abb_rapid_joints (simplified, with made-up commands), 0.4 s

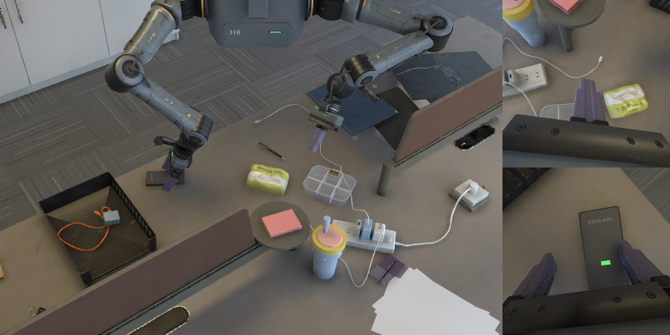R joints 79 31 -129 107 -79 -30 79, 340 -312 40, 4 -47 -88, -100 -9 0, 94. L joints 74 71 -93 139 -40 -32 -84, 414 173 245, 51 -39 -76, -65 -76 -5, 0. Torso joints 458. Base. Camera 1783 -77 1519, -71 3 -71, 3 100 1
T_ROB_R: MoveAbsJ [78.7,31.1,-128.5,106.7,-78.6,-29.9,79.3], v10, fine, tool0;
T_ROB_R: g_MoveTo 94.0;
T_ROB_L: MoveAbsJ [73.8,71.3,-93.1,138.5,-39.9,-31.7,-83.8], v10, fine, tool0;
T_ROB_L: g_MoveTo 0.0;
Set_torso [457.8];
Set_base [0.0,0.0,0.0];

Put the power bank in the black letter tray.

T_ROB_R: MoveAbsJ [76.3,30.4,-129.0,104.2,-76.8,-31.0,78.6], v40, fine, tool0;
T_ROB_L: MoveAbsJ [73.8,71.5,-93.1,138.7,-40.0,-31.6,-83.8], v10, fine, tool0;
